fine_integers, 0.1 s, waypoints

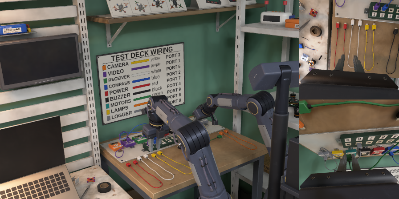R 638 -162 83, 68 0 -73, 0 100 0, 15. L 428 246 129, 21 0 -98, 0 -100 0, 27. Base. Camera -767 988 821, 81 -49 -32, -53 -84 -5
63765,-16192,8273,-68,23873,-29,1502,42805,24612,12925,-31227,2,-3304,2699,0,0,0

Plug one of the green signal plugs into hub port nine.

63735,-16163,8269,-127,23869,-55,0,42847,24555,12996,-31254,229,-3270,2698,2,-5,1
